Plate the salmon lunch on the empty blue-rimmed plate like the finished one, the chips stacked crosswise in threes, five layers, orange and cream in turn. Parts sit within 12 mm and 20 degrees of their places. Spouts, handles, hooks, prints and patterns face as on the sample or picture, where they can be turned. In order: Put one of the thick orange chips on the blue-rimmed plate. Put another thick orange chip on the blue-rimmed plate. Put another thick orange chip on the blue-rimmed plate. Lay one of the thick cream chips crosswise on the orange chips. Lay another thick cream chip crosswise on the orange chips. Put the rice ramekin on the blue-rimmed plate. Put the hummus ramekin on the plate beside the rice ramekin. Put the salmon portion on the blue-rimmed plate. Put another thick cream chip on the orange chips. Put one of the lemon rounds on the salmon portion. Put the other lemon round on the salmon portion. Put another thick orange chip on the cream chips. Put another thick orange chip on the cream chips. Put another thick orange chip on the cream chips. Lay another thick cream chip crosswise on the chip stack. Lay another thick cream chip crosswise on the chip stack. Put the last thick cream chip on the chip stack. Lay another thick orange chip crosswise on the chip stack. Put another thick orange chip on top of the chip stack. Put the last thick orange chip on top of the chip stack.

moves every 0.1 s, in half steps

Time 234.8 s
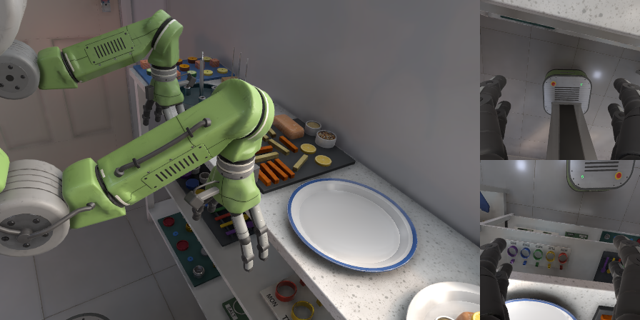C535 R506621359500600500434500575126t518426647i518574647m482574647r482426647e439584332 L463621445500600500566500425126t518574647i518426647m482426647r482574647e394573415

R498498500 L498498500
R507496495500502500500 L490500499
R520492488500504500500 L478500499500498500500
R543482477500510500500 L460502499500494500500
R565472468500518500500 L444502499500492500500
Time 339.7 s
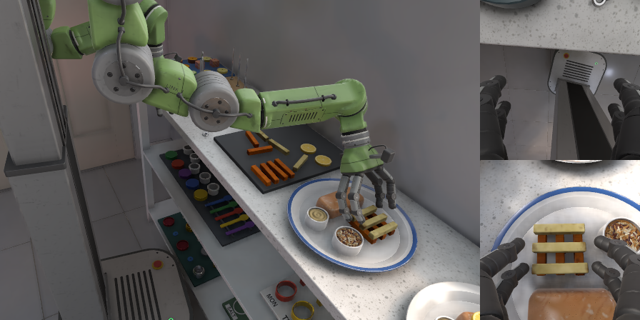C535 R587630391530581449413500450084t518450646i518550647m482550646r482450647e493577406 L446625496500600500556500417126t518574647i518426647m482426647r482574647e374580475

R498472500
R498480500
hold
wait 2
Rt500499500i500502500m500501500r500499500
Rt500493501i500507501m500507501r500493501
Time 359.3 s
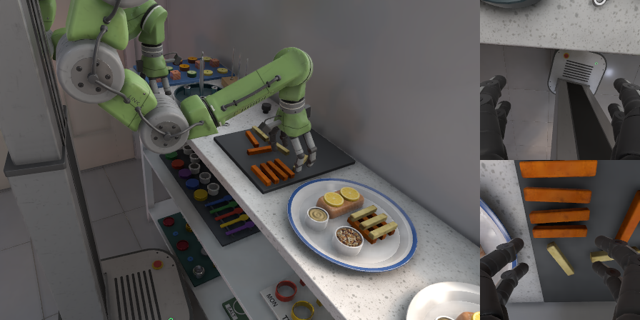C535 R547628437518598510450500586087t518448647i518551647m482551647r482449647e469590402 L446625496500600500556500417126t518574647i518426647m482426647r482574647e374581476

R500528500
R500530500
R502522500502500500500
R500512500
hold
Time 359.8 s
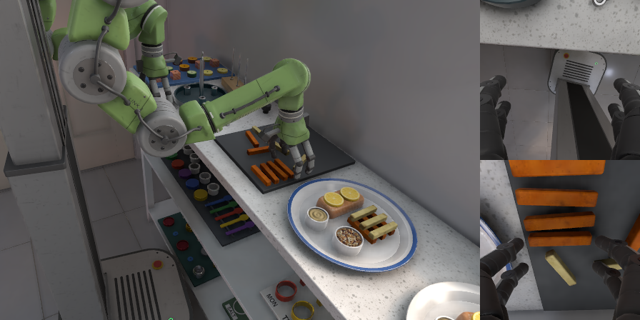C535 R547634437518598511450500587087t518448647i518551647m482551647r482449647e468592401 L446625496500600500556500417126t518574647i518426647m482426647r482574647e374581476

hold
R498504500t500504500i500498500m500497500r500502500
R498506498498500500500t500510500i500492500m500492500r500508500
R498504498t500513500i500489500m500488500r500511500
Rt500509500i500489500m500490500r500511500
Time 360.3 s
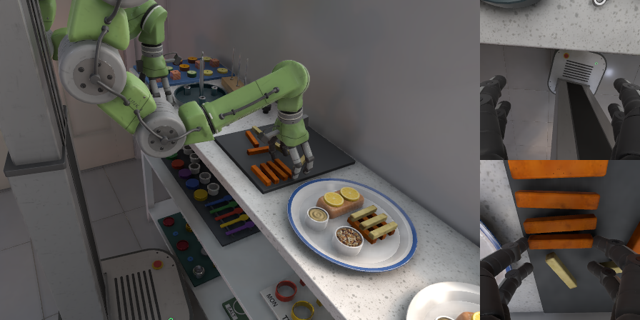C535 R547634437518598510450500587074t518456647i518547647m482542647r482457647e467592401 L446625496500600500556500417126t518574647i518426647m482426647r482574647e374581476

Rt500494500i500501500m500495500r500505500
Rt500496500i500498500r500501500
Rt500501499i500493499m500494499r500505499
R500498500t500505499i500491499m500493499r500507499
R500486500t500506499i500491499m500493499r500507499
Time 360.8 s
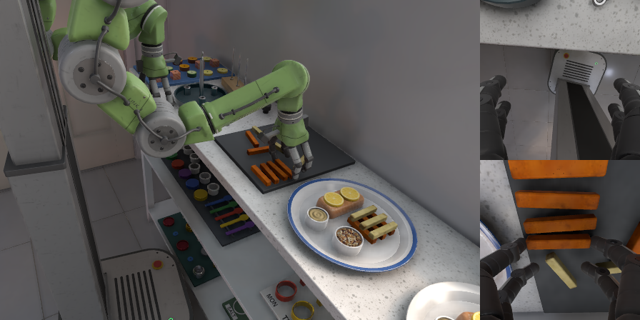C535 R547634437518598510450501587074t518453646i518544646m482534646r482465646e467592401 L446625496500600500556500417126t518574647i518426647m482426647r482574647e374581476

R504474497t500507500i500491500m500494500r500506500
R522468487t500507500
R546468476
R568472461
R581476448
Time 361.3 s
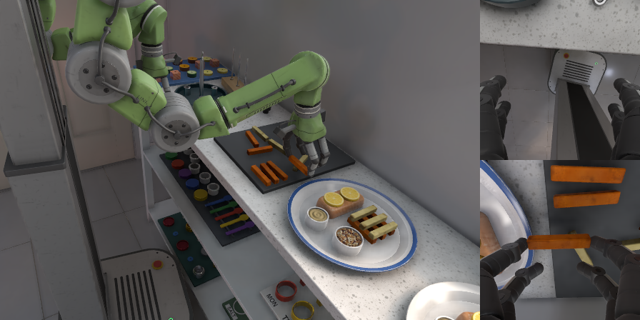C535 R555627433518598510450500587073t518455646i518543647m482530646r482470646e475589403 L446625496500600500556500417126t518574647i518426647m482426647r482574647e374581476

R583480436
R580484430
R573488419
R566490414
R556494409
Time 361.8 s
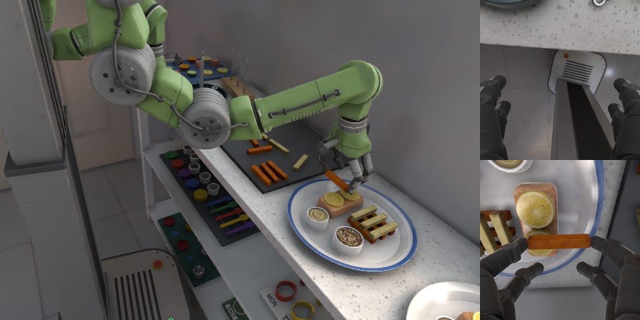C535 R577624412518598510450500587072t518455646i518543647m482530646r482470646e491584400 L446625496500600500556500417126t518574647i518426647m482426647r482574647e374581475

R549496404
R539498404
R530502409
R520504422
R512508437
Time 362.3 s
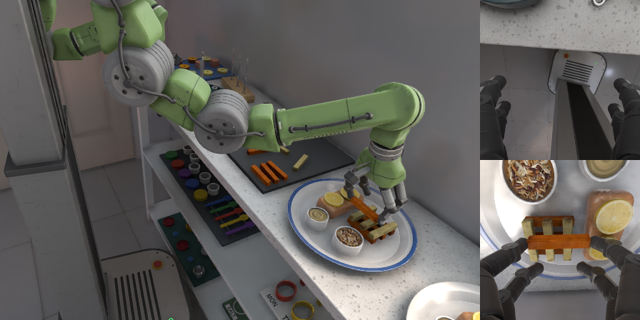C535 R586625389518598510450500587072t518455646i518543647m482530646r482470646e500581392 L446625496500600500556500417126t518574647i518426647m482426647r482574647e374581475

R505514460
R500518482
R499512496
hold
hold
hold
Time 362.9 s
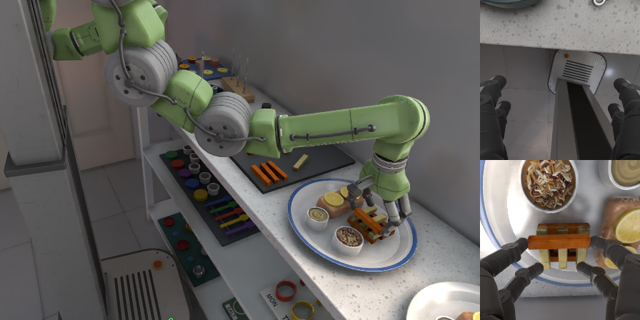C535 R587628385518598510450500587072t518455646i518543647m482530646r482470646e500581390 L446625496500600500556500417126t518574647i518426647m482426647r482574647e374581476

R497504504500502500500t500503500i500495500
R497508504t500499500i500500501
Ri500501500m500501500r500499500
R498500502t500498500i500501500m500502500r500498500
Rt500498500i500502499m500503500r500497500
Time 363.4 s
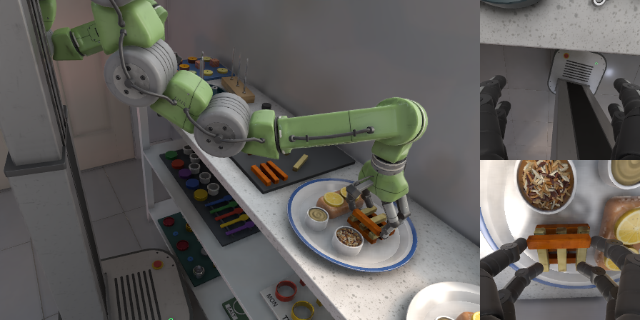C535 R586629386518598510451500587076t518453646i518545647m482530646r482469646e500582390 L446625496500600500556500417126t518574647i518426647m482426647r482574647e374581476

Rt500497500i500503500m500504500r500496500
Rt500493500i500508500m500513500r500487500
R498496500t500493500m500519500r500482500
R496484501t500497500i500504499
R491472507t500501500i500500499m500510500r500491500
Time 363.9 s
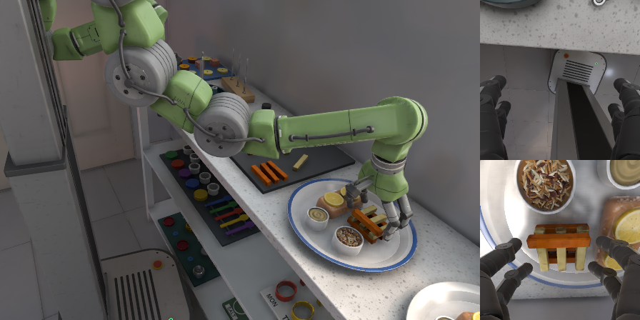C535 R586628386518598510451500587091t518446646i518553647m482547646r482452646e500581390 L446625496500600500556500417126t518574647i518426647m482426647r482574647e374581476

R474466527500500502500t500503500i500499500
R455470551497498506500
R436480568495498507500
R429488579495498509500
R424496583495496509500
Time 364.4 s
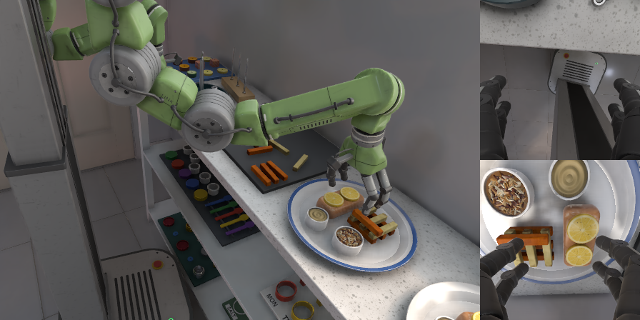C535 R575622398514599507450501587087t518448646i518552647m482551646r482449646e492582396 L446625496500600500556500417126t518574647i518426647m482426647r482574647e374581476

R427500581495496509500
R427506581497498510500
R427508581497498510500e457498521 Le500502500
R427510581497498510500
R427512579495496509500
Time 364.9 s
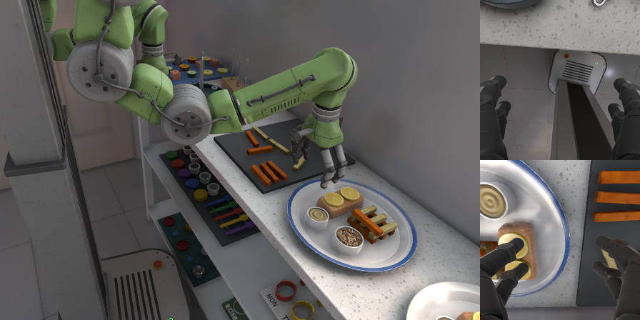C535 R556623419507600503448501586087t518448646i518552647m482551646r482449646e480584402 L446625496500600500556500417126t518574647i518426647m482426647r482574647e374581476

R431516576497498510500
R438518569497498510500
R453520552497498508500
R470518532
R484512514
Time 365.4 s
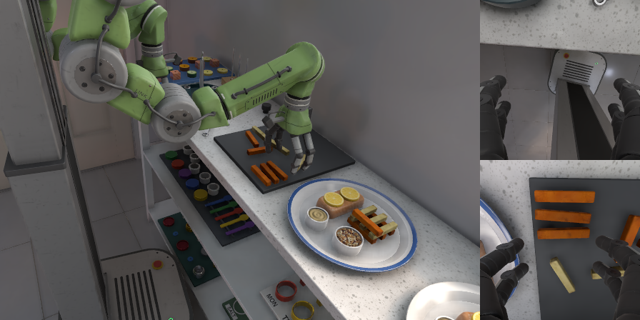C535 R542628434501600499447501585087t518448646i518552647m482551646r482449646e474585404 L446625496500600500556500417126t518574647i518426647m482426647r482574647e374581476

hold
hold
hold
hold
R500514500500500502500
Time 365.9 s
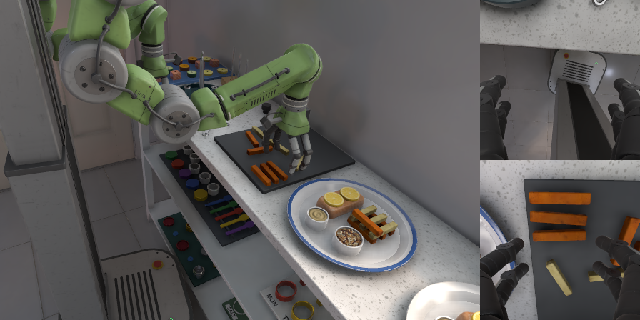C535 R542628435501600500447500585087t518448646i518552647m482551646r482449646e474586404 L446625496500600500556500417126t518574647i518426647m482426647r482574647e374581476

R502528500
R502532498
R502522498
R498512498
R498504500
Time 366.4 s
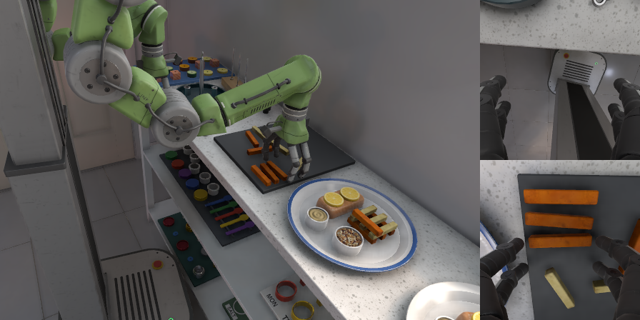C535 R542635435500600500447500585087t518448646i518552647m482551646r482449646e474588404 L446625496500600500556500417126t518574647i518426647m482426647r482574647e374581476

hold
hold
R498502498502498500500t500504500i500497500m500496500r500503500
R498504498t500509500i500492500m500491500r500509500
Rt500512500i500488500m500487500r500512500
Ri500489500m500494500r500505500
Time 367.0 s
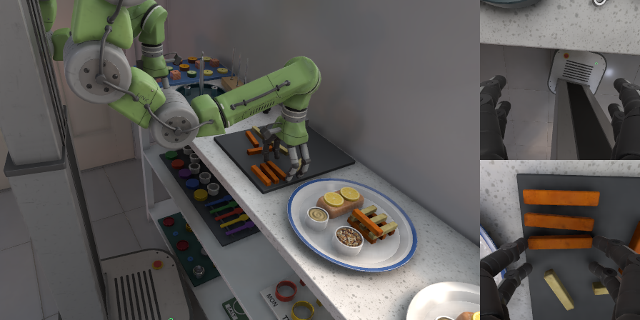C535 R542635435500600501446499584075t518455646i518547647m482544646r482456646e473588404 L446625496500600500556500417126t518574647i518426647m482426647r482574647e374581476

Rt500495500i500501500m500495500r500505500
Rt500497500i500496500m500497500r500503500
Rt500501500i500493500m500494500r500507500
R500498500t500505500i500490500m500493500r500507500
R500486498t500507500m500493500r500507500
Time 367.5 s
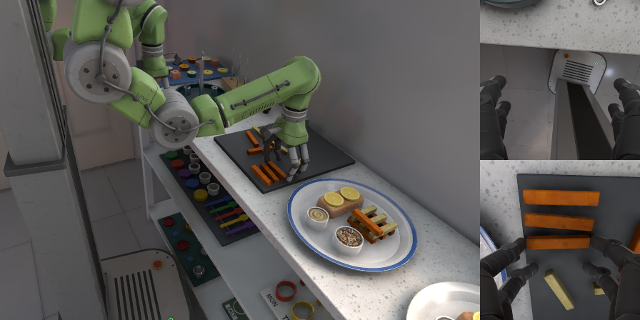C535 R542635435500600501446499584074t518453647i518543647m482536646r482464646e473588404 L446625496500600500556500417126t518574647i518426647m482426647r482574647e374581476

R505474495i500491499m500494499r500505499
R518466482
R537464465
R559466449500502500500r500501500
R573470435
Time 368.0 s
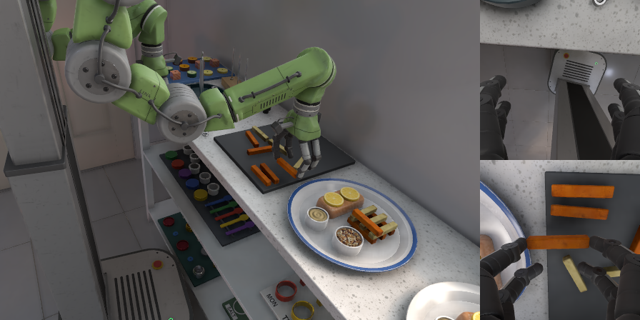C535 R549627428500600501446499584073t518454647i518542647m482530645r482469646e479584404 L446625496500600500556500417126t518574647i518426647m482426647r482574647e374581476

R580476430498502500500
R582480426498502498500
R582484426498502498500
R580488426500504498500
R580490426
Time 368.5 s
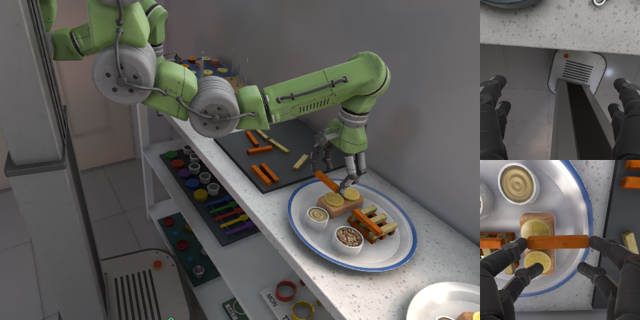C535 R568623411499600500448499585073t518454647i518542647m482530645r482470646e496578401 L446625496500600500556500417126t518574647i518426647m482426647r482574647e374581476

R580494426
R578500430498502498500
R573506435
R561512448498502498500
R546518460
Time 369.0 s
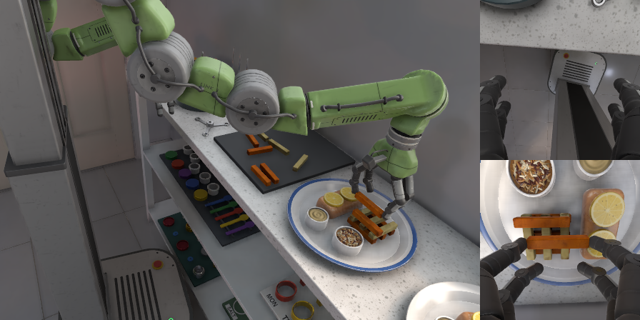C535 R590624392499600500450499586073t518454647i518542647m482530645r482470646e514570395 L446625496500600500556500417126t518574647i518426647m482426647r482574647e374581476

R525524477
R507524491
R498514500500502498500
hold
hold
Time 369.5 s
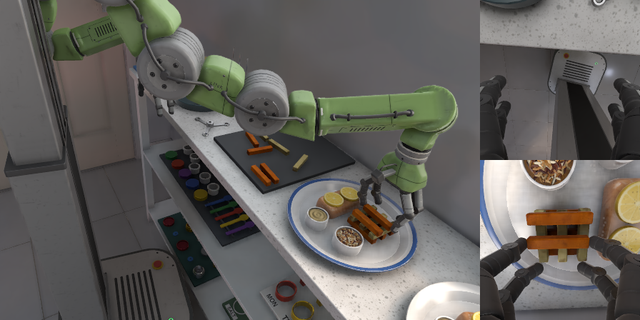C535 R593628389499600500450499587073t518454647i518542647m482530645r482470646e516570393 L446625496500600500556500417126t518574647i518426647m482426647r482574647e374581476

hold
R500506502t500503500i500496500
R499512504498500498500t500499500i500500501
Ri500501500m500501500r500499500
Rt500498500i500501500m500502500r500498500
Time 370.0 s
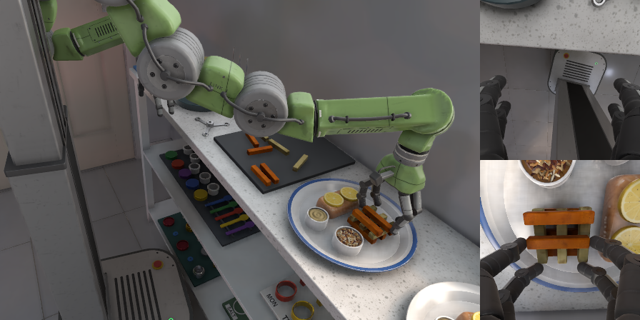C535 R594630389501600500451501587075t518452647i518544647m482530645r482469646e516571394 L446625496500600500556500417126t518574647i518426647m482426647r482574647e374581476

Rt500498500i500502500m500503500r500497500
Rt500497500i500503500m500504500r500496500
Rt500492500i500508500m500514501r500486501
R496496501t500494500i500506500m500518501r500482501
R496484503t500498500
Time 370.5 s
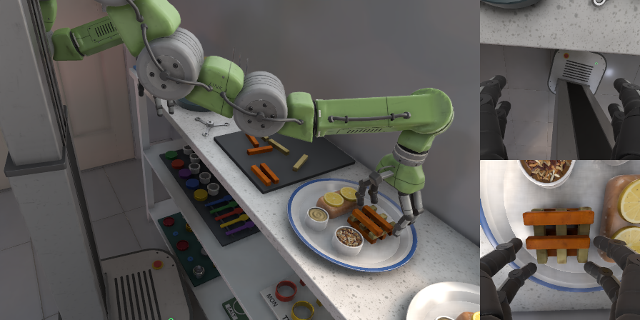C535 R593630389501600500450501587089t518445647i518550647m482543646r482457647e516571394 L446625496500600500556500417126t518574647i518426647m482426647r482574647e374581476

R492470511t500502500m500508500
R477464537t500504500
R457470565
R440480585500502502500m500501500r500499500
R430488590
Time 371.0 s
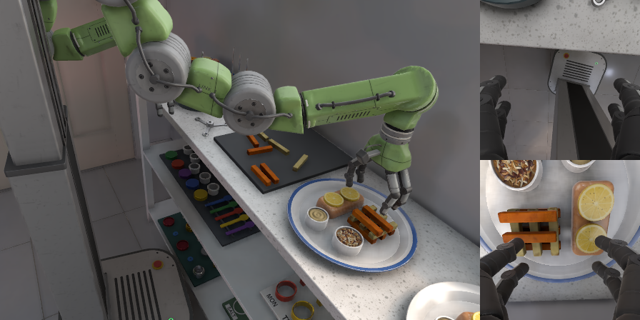C535 R586623401501600500451501587086t518449647i518551647m482551647r482449647e509573399 L446625496500600500556500417126t518574647i518426647m482426647r482574647e374581476

R420494588500504502500
R415500582
R410504573
R403506566502502500500
R396508557
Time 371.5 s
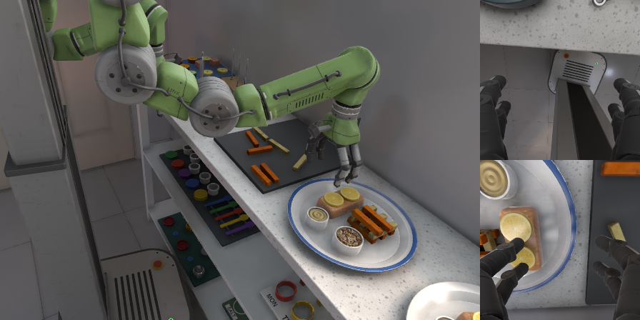C535 R565623421501600499453501588086t518449647i518551647m482551647r482449647e491581405 L446625496500600500556500417126t518574647i518426647m482426647r482574647e374581476

R395510549502504502500e415516499 Le500502500
R394514538
R401518531500502502500
R423520520
R448520511
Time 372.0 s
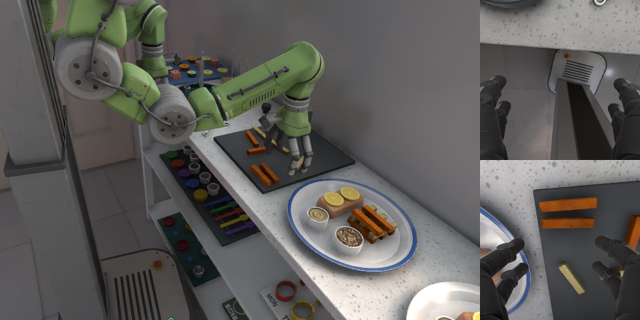C535 R540627430502600499455501589086t518449647i518551647m482551647r482449647e471586403 L446625496500600500556500417126t518574647i518426647m482426647r482574647e374581476

R473512505
hold
hold
hold
hold
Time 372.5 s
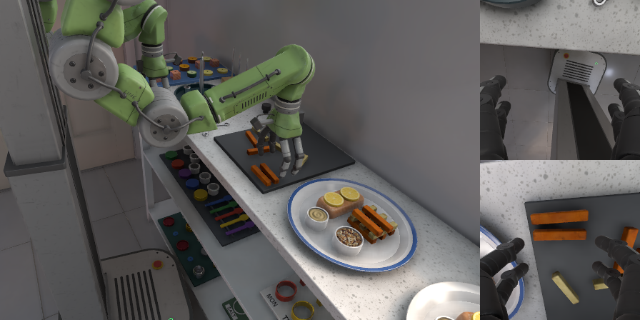C535 R537628431501600500455501589086t518449647i518551647m482551647r482449647e468587402 L446625496500600500556500417126t518574647i518426647m482426647r482574647e374581476

R500514498500502502500
R500528498502502502500
R500532498
R500524498
R500514498
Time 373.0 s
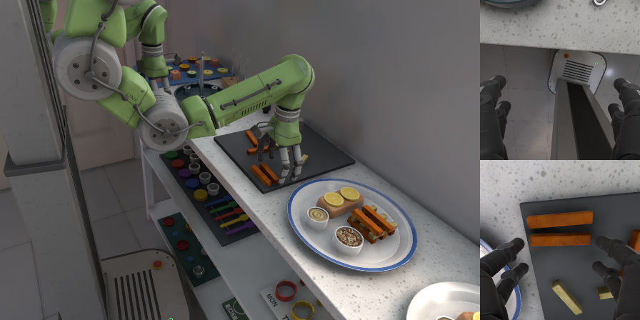C535 R537634431499600500455499590086t518449647i518551647m482551647r482449647e468589402 L446625496500600500556500417126t518574647i518426647m482426647r482574647e374581476

hold
R498500500
hold
Rt500503500i500498500m500497500r500503500
R498502500t500508500i500493500m500491500r500508500
R498504500498500500500t500511500i500489500m500488500r500512500
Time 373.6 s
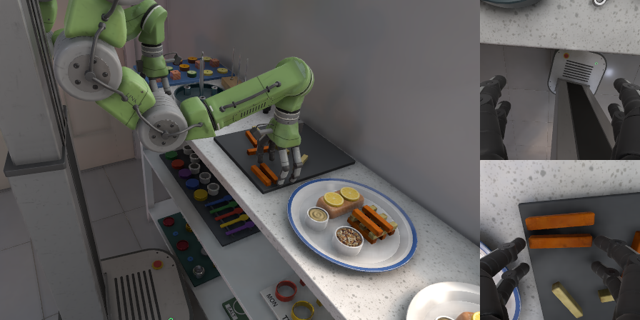C535 R537635431500600500455500590081t518452647i518549647m482548647r482452647e468589401 L446625496500600500556500417126t518574647i518426647m482426647r482574647e374581476

Rt500509500i500489500m500495500r500510500
Rt500495500i500501500m500495500r500505500
Rt500497500i500497500
R498500500t500501500i500493500m500493500r500505500
Rt500505499i500491499m500492499r500507499
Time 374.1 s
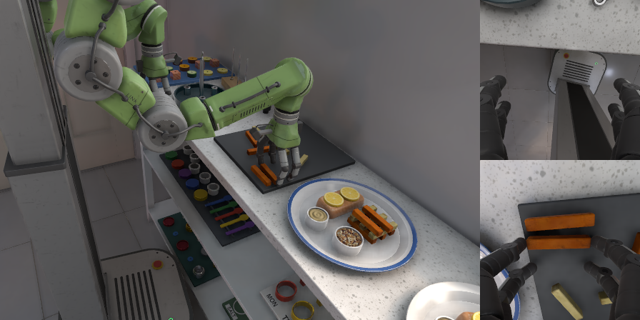C535 R537635431500600499455500589076t518453647i518544647m482539647r482461647e468589401 L446625496500600500556500417126t518574647i518426647m482426647r482574647e374581476

R500496500t500506499i500492499m500493499
R502486500t500507499i500491499m500494499r500505499
R506474497t500507500
R524466483
R549462468
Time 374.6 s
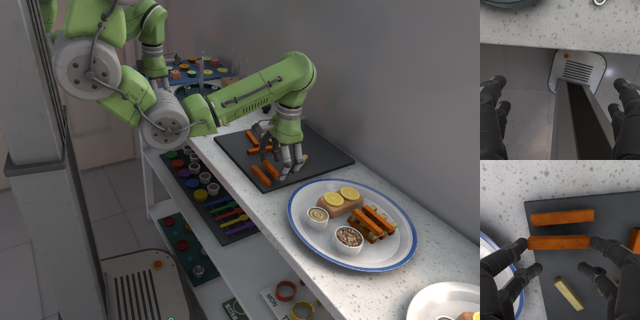C535 R539631429500600499455500589073t518454646i518543647m482530645r482469646e470587402 L446625496500600500556500417126t518574647i518426647m482426647r482574647e374581476

R574466455500498500500
R590472447
R596476442500498498500
R599480440500498498500
R599486440
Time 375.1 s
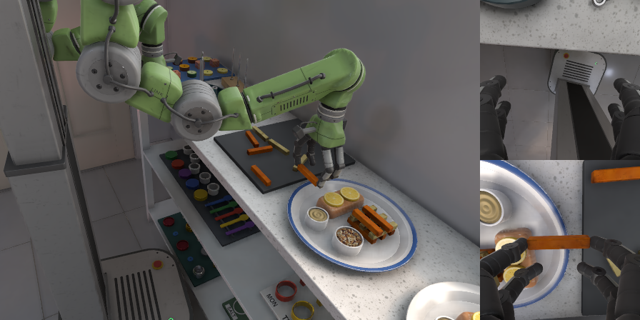C535 R561624416499600500454500589072t518455646i518543647m482530645r482469646e488581403 L446625496500600500556500417126t518574647i518426647m482426647r482574647e374581476

R599488438498496498500
R597490440
R597494440
R595500440500498498500
R590504445
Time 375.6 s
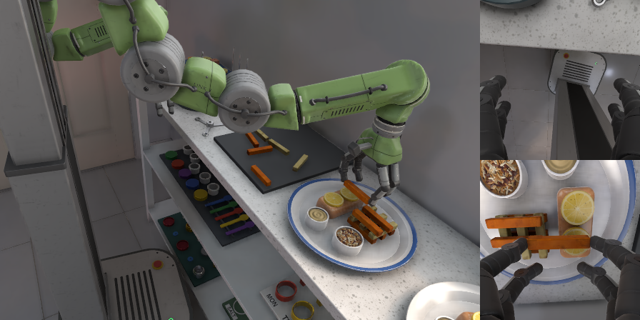C535 R586623401499600500452499588072t518455646i518543647m482530645r482469646e511572398 L446625496500600500556500417126t518574647i518426647m482426647r482574647e374581476

R577510454
R559518465499498496500
R533524480
R513524494
R500516500
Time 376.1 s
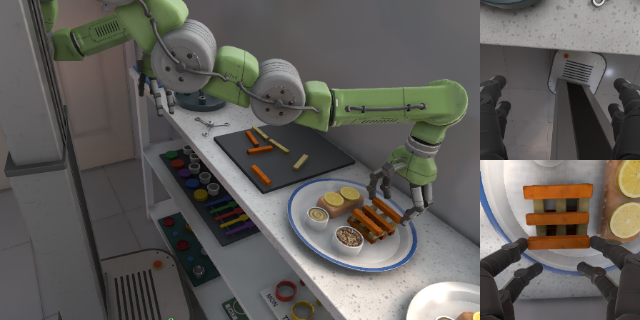C535 R600627393500600500451500587072t518455646i518543647m482530645r482469646e522565395 L446625496500600500556500417126t518574647i518426647m482426647r482574647e374581476

hold
hold
hold
R498506502t500504500i500494500
R498512502502500500500t500501500i500498500
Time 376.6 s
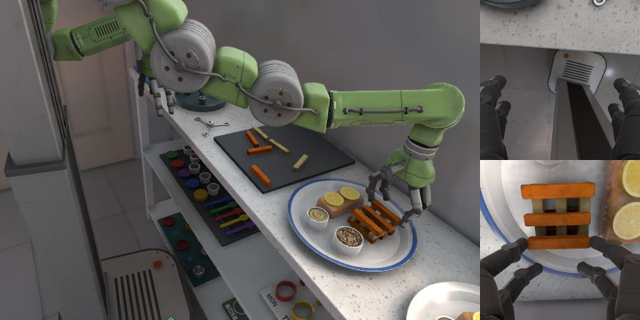C535 R600629393500600500451501587073t518454646i518543647m482530645r482469646e522566395 L446625496500600500556500417126t518574647i518426647m482426647r482574647e374581476

R498510502t500499500i500501500m500501500r500499500
Rt500499500i500501500m500502500r500498500
Rt500498500i500502500m500503500r500497500
Rt500498500i500502500m500503500r500497500
Rt500494500i500505500m500508500r500492500
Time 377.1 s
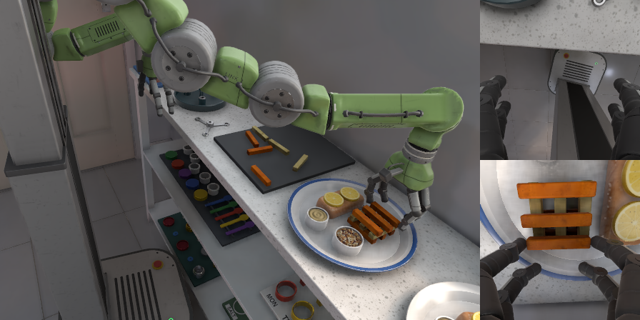C535 R599630393500600500451500587078t518452646i518546647m482532645r482466646e522566395 L446625496500600500556500417126t518574647i518426647m482426647r482574647e374581476

R498496500t500493500i500507500m500516501r500484501
R498488500t500497500i500504500m500516501
R498478500t500501500i500501500
R498470502t500503500r500496500
R498470500t500503500
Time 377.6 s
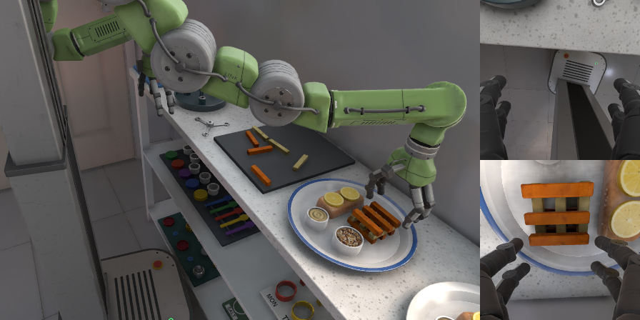C535 R600627393500600500451500587087t518448646i518551647m482549646r482451647e522565395 L446625496500600500556500417126t518574647i518426647m482426647r482574647e374581476

R498478500
hold
hold
hold
R488494513500506500500t500506500i500495500m500494500r500506500
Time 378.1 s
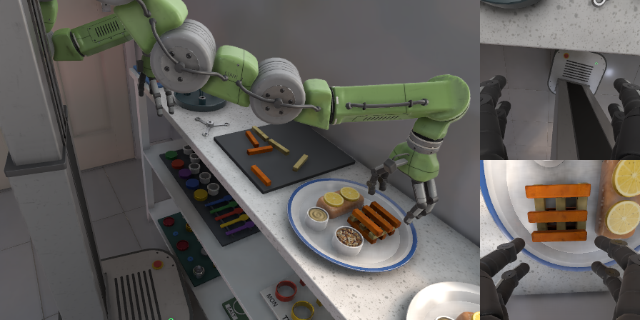C535 R600624393500600500451500587085t518450646i518551647m482550646r482450647e522564395 L446625496500600500556500417126t518574647i518426647m482426647r482574647e374581476

R474490527500512500500t500511500i500489500m500488500r500511500
R460490545500524500500t500511500i500488500m500488500r500512500
R448494560500534500500t500508500i500488500m500488500r500512500
R440498569500540500500t500507500i500488500m500488500r500512500
R440500569500540502500t500510500i500488500m500488500r500512500
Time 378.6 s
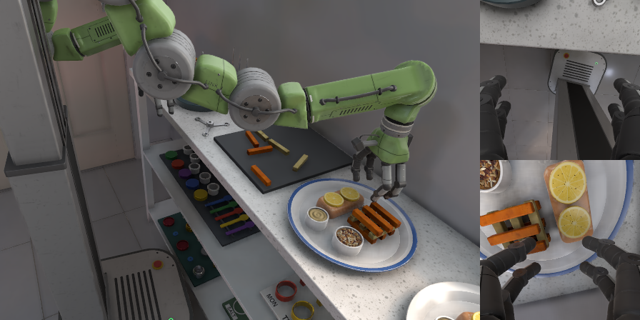C535 R588623406501600500475500597053t518465646i518533647m482532647r482468647e513572400 L446625496500600500556500417126t518574647i518426647m482426647r482574647e374581476

R440502569500540502500t500511500i500488500m500488500r500512500
R440504569500540502500t500512500i500488500m500489500r500511500
R440506569500540502500t500510500i500495500m500495500r500505500
R442504569500540502500t500505500i500495500m500496500r500504500
R440504569502540502500i500497499r500503499
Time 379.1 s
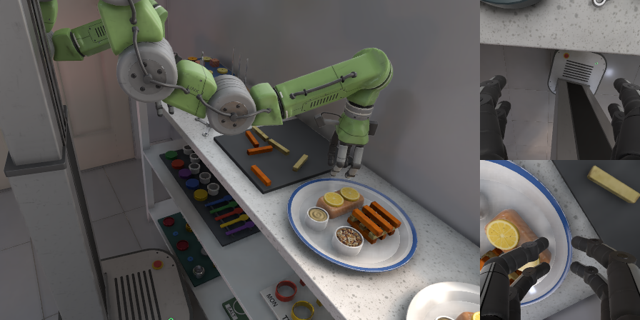C535 R574624424500600499511501599026t518479646i518521647m482521647r482479647e502579407 L446625496500600500556500417126t518574647i518426647m482426647r482574647e374581476

R440504569502540500500t500503499i500491498m500492498r500509498
R441506567500540500500t500502499i500497499m500498499r500502499
R441506567500540502500t500505498i500494498m500494498r500505498
R441506567502540502500t500500501i500503501m500503501r500497501
R441508567502540500500
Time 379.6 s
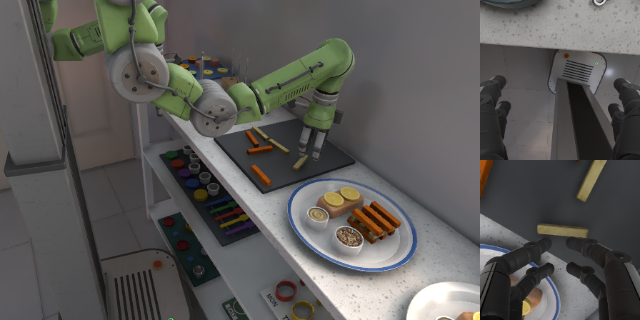C535 R560626440500600500542500591016t518483645i518515645m482515645r482484645e492585411 L446625496500600500556500417126t518574647i518426647m482426647r482574647e374581476

R443508567500540500500
R441506567500540502500
R441506567502540502500
R443506565502540500500
R452506554500532500500
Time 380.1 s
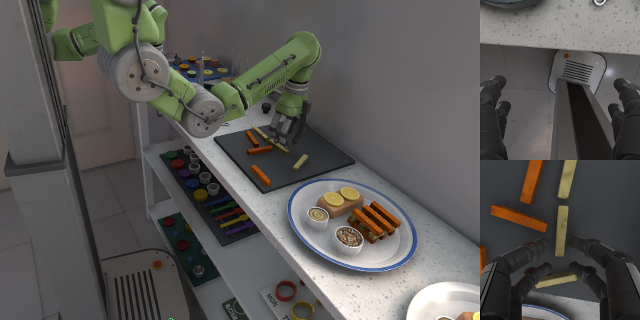C535 R544628459500600500573500568022t518481647i518519646m482519646r482481646e485589416 L446625496500600500556500417126t518574647i518426647m482426647r482574647e374581476

R466504540500522500500
R481502520
hold
hold
hold
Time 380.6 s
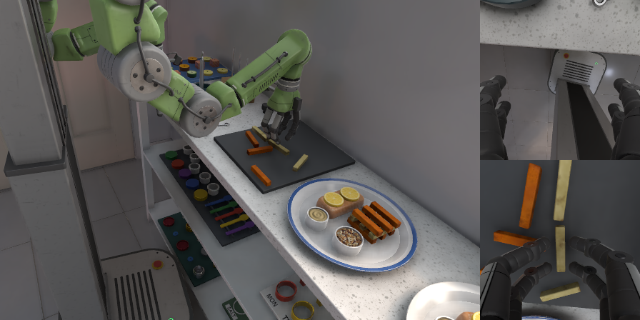C535 R541628463500600500578500563022t518481647i518519646m482519646r482481646e483590418 L446625496500600500556500417126t518574647i518426647m482426647r482574647e374581476

hold
hold
hold
R500500498
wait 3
R498512498
R500524498500502500500
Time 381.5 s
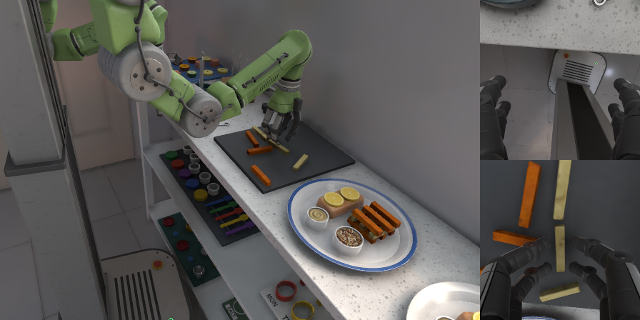C535 R541629462500600500578500563022t518481647i518519646m482519646r482481646e483590417 L446625496500600500556500417126t518574647i518426647m482426647r482574647e374581476

R500528498
R500522500
hold
R498504498
hold
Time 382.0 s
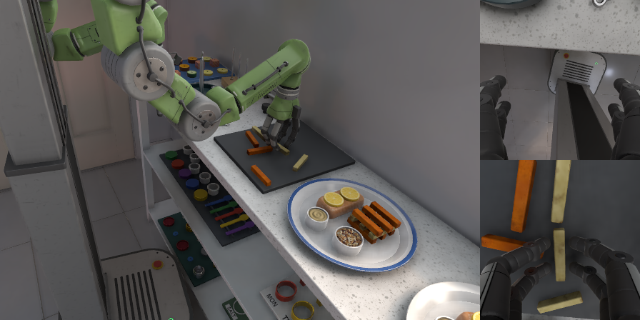C535 R542634462500600500578500562022t518481647i518519646m482519646r482481646e483592417 L446625496500600500556500417126t518574647i518426647m482426647r482574647e374581476

hold
R498500500t500503500i500498500m500498500r500502500
R498502500502500498500t500505500i500495500m500496500r500504500
R498502500t500505500m500495500r500504500
Rt500505500i500495500m500495500r500504500
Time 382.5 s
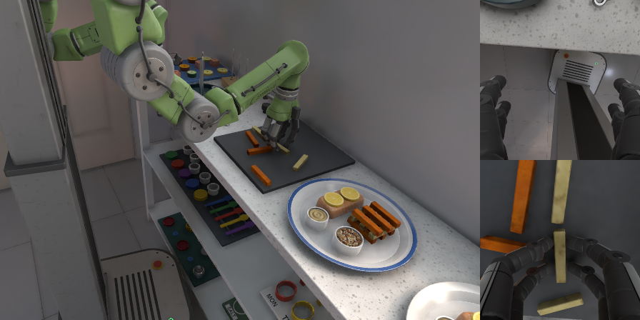C535 R541635462500600501578499562015t518485647i518516647m482517646r482484646e482592417 L446625496500600500556500417126t518574647i518426647m482426647r482574647e374581476

Rt500504500i500495500m500495500r500504500
R498498498t500501500i500499500m500495500r500504500
R501486496500498500500t500503498i500496498m500496498r500503498
R503474492500496500500t500506497i500493497m500494497r500506497
R516466472500484500500
